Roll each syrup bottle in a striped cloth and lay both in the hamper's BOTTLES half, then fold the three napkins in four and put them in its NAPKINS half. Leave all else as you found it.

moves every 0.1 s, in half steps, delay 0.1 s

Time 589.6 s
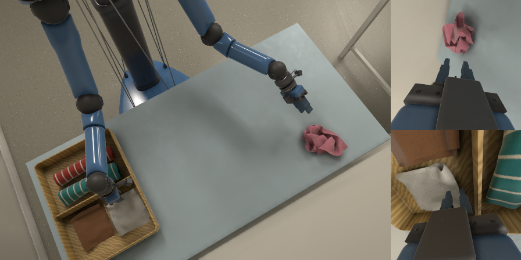C572 R409821280506599488451513586020e388766365 L610805370562557447456582537030e508773447

R502464496496500498500
R503466495493500496500
R504468493493500496500
R504468491493500496500
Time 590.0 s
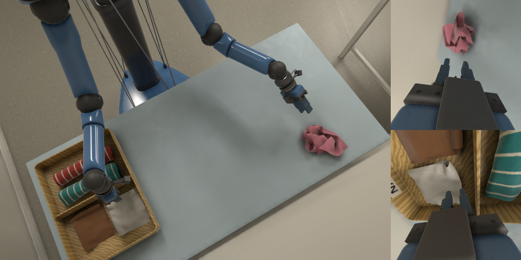C572 R410812279508598484452518586020e388766366 L610805370562557447456582537030e508773447

R506468492492500494500
R507470490492500494500
R507468486491500496500
R509468482491500496500
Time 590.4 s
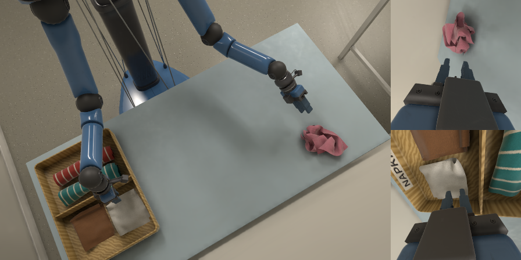C572 R411806277512597479453524585020e387766366 L610805370562557447456582537030e508773447

R511470479491500496500
R511470479491500496500
R511474483491500496500
R509480487493500496500
